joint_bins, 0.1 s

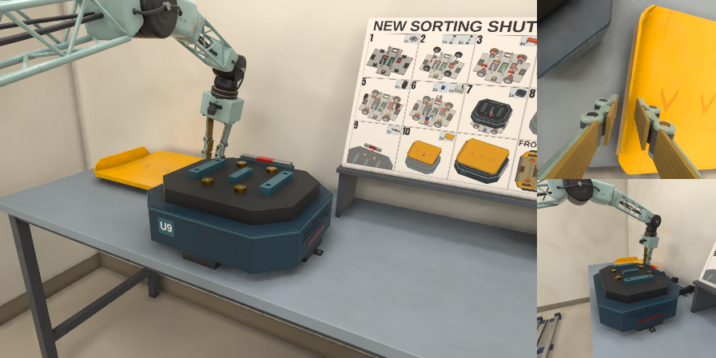R joints -10 72 40 14 67 5, 1097 261 110, -1 22 -97, 0 97 22, 29. Torso joints 167. Base. Camera 52 -495 510, 84 42 -34, 46 -89 3

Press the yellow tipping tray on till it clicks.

128 128 128 128 128 128 43 128 128 128 128
